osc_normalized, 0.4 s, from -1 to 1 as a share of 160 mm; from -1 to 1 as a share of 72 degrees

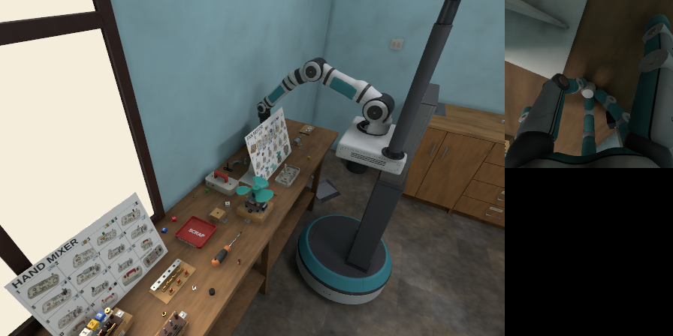R 674 -61 19, -7 0 -100, 88 -47 -6, 20, tips 0 -19 147, 105 -34 136, 11 14 147, -10 15 147, -106 -34 135. Base. Camera -24 1304 958, 40 -69 -60, -86 -51 2

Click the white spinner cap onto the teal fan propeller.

[-0.003, 0.002, 0.025, 0.000, 0.000, 0.000, 0.94, 0.000, 0.001, -0.006, -0.015, 0.006, 0.011, 0.000, 0.000, 0.000, 0.000, 0.000, 0.000, 0.030, 0.010, 0.019, 0.000, 0.000, 0.000]
